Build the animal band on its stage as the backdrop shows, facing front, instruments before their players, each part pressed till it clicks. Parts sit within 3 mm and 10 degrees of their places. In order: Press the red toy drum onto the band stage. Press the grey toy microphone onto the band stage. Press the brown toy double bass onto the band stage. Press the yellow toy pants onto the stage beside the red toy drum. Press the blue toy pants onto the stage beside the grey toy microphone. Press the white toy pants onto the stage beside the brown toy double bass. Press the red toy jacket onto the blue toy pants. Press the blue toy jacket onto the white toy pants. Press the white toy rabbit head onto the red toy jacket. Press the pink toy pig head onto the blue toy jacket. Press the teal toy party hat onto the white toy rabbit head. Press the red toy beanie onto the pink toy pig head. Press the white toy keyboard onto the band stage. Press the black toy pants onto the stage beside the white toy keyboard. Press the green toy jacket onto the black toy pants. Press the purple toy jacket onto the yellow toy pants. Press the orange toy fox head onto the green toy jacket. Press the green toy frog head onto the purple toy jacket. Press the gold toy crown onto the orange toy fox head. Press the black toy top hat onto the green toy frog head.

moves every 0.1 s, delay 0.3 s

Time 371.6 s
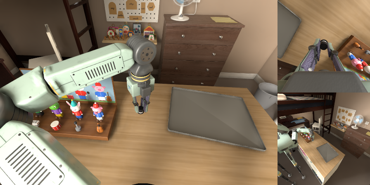C542 R500601344501600500410501456021e428555295 E505542

R433485509500498501500
R433489509500497501500e494493473
R433491509500497501500e498487476
R432493509501497501500
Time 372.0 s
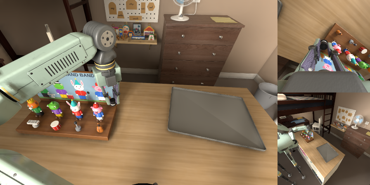C542 R471593348501600500412500453021e421552278 E505542

R432496510501497501500
R432500510500497501500
R434503510500497501500
R439509509
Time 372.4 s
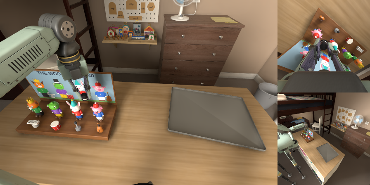C542 R443590352501600500414500449021e419550268 E505542

R444514508500498501500
R456518507500497501500
R469520505
R485518504
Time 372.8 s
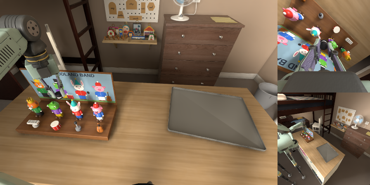C542 R415592355501600500416500446021e418553268 E505542

R495514502501500501500
R500507501
hold
hold
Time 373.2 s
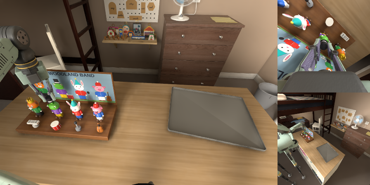C542 R404599357500600500417500444021e418557270 E505542

hold
R500501501
R500503501
R500503500
R500503500500498500500
R500503500500487500500
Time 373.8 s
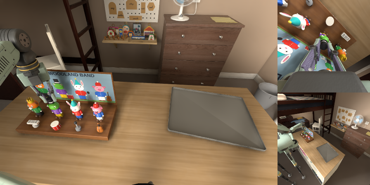C542 R404601357500600500417500444021e417558270 E505542

R500503500500476500500
R500503500500471500500
R500503500500469500500
R500501500500469500500
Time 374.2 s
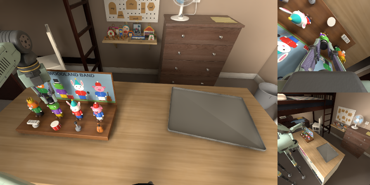C542 R404602357500600500425500434021e417558270 E505542

R500500500500469500500
R500501500500469500500
R500501500500471500500
R500501501500481500500
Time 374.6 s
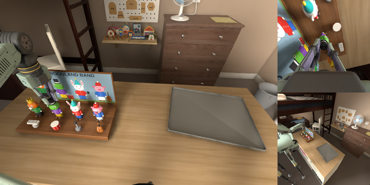C542 R404602357500600500460500408021e417557269 E505542

R499501501
hold
hold
R500501500501503500490
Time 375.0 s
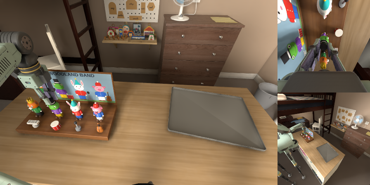C542 R404603357500600499493499400021e418556269 E505542

R500501500501505500500
R500503501500504500500
R500505501
R500507500500501500500
R500509500
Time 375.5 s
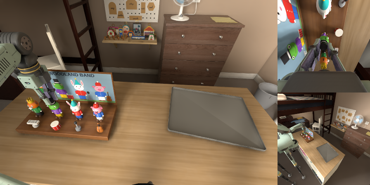C542 R404603357500600500491500400020e417556269 E505542

R500509501
hold
R499505501
R499500500
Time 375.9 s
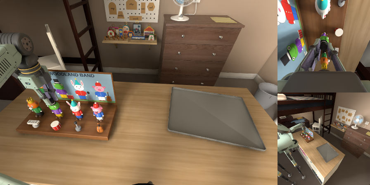C542 R404603357500600500488500401020e417556269 E505542

hold
R500499500
hold
hold
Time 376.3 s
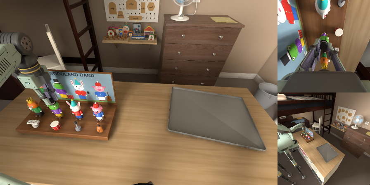C542 R404603357500600500488500401020e418556269 E505542

R500499501500500500510
R500499501500500500506
R500500500
hold
R500496500500500500510
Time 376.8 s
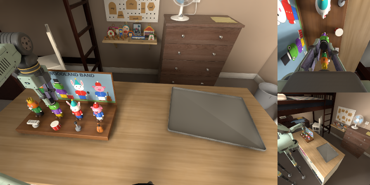C542 R404603357500600500488500401025e417556269 E505542

R500489500
R500482497500500500540
R499479491500500500540
R498478480500500500540
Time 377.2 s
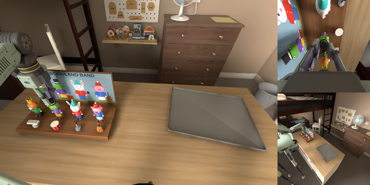C542 R404602357500600500488500401030e418556269 E505542

R497478468500500500540
R497480461500500500532
R496484460
R497491469
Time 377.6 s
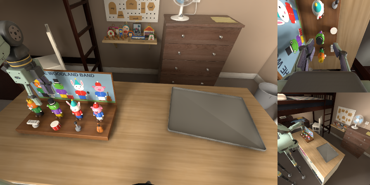C542 R403593351500600500488500401063e418552266 E505542

R498496479
R500500490
hold
hold
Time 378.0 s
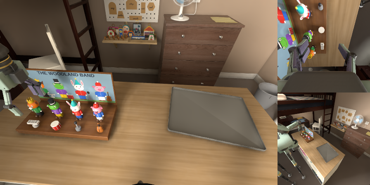C542 R402587336499600501488501401090e418548251 E505542

hold
hold
hold
hold
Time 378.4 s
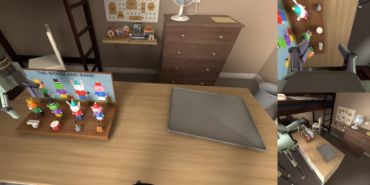C542 R402587335500600500488500401090e418548248 E505542

hold
hold
hold
hold
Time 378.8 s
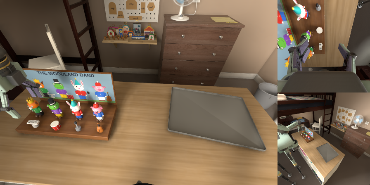C542 R402587335500600500488500401090e418548249 E505542

hold
hold
hold
hold
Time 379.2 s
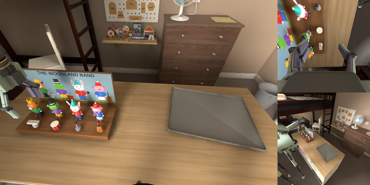C542 R402587335500600500488500401090e418548249 E505542

done
